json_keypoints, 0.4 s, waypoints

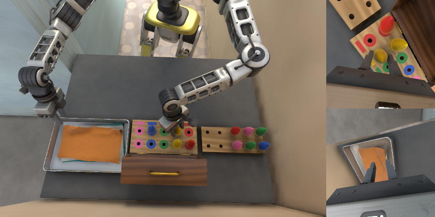R 660 -216 889, 31 10 -95, -89 -31 -32, 28. L 528 231 850, 14 28 -95, 89 -46 0, 41. Base. Camera 730 227 1561, -35 -11 -93, -35 94 2
{"right": {"points": [623.4, -227.9, 1002.5, 681.9, -208.1, 896.8, 638.7, -223.3, 881.1]}, "left": {"points": [511.3, 198.3, 963.7, 554.8, 217.6, 849.5, 500.9, 245.2, 849.7]}, "base": [0.0, 0.0, 0.000]}

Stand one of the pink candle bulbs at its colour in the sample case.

{"right": {"points": [623.3, -228.1, 1002.7, 681.8, -208.2, 897.1, 638.6, -223.4, 881.3]}, "left": {"points": [511.1, 198.3, 985.7, 554.7, 217.5, 871.5, 500.8, 245.2, 871.6]}}
